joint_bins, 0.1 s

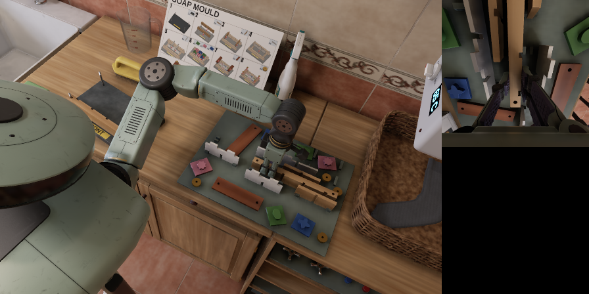R joints -23 109 82 105 70 93 -2, 625 -251 46, 0 0 -100, -99 -14 0, 20. Torso joints 602. Base. Camera 71 -371 911, 50 27 -82, 56 -82 7

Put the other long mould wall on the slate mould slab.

125 128 127 131 128 128 128 0 128 128 128 128
